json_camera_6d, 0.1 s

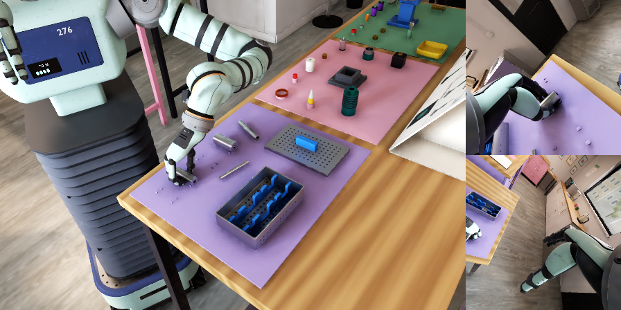R -331 -145 571, 8 73 67, 43 59 -69, 81, tips 13 -10 103, 18 89 104, 3 89 105. L -104 42 797, 8 74 67, 65 -55 52, 14, tips 13 -26 104, 17 -53 105, 3 -53 105. Base. Camera 571, -8 -74 -67
{"right": {"position": [-0.331, -0.145, 0.571], "rotation": [0.901, -0.342, 0.267, 0.427, 0.586, -0.689], "gripper": 0.081, "thumb": [0.013, -0.010, 0.103], "index": [0.018, 0.089, 0.104], "middle": [0.003, 0.089, 0.105]}, "left": {"position": [-0.104, 0.042, 0.797], "rotation": [-0.754, -0.395, 0.524, 0.651, -0.551, 0.522], "gripper": 0.014, "thumb": [0.013, -0.026, 0.104], "index": [0.017, -0.053, 0.105], "middle": [0.003, -0.053, 0.105]}, "base": [0.000, 0.000, 0.000]}

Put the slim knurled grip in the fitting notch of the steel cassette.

{"right": {"position": [-0.331, -0.145, 0.571], "rotation": [0.901, -0.343, 0.266, 0.427, 0.585, -0.689], "gripper": 0.081, "thumb": [0.013, -0.010, 0.103], "index": [0.018, 0.089, 0.104], "middle": [0.003, 0.089, 0.105]}, "left": {"position": [-0.104, 0.042, 0.797], "rotation": [-0.754, -0.395, 0.524, 0.651, -0.551, 0.522], "gripper": 0.001, "thumb": [0.014, -0.040, 0.100], "index": [0.017, -0.043, 0.102], "middle": [0.003, -0.048, 0.104]}, "base": [0.000, 0.000, 0.000]}
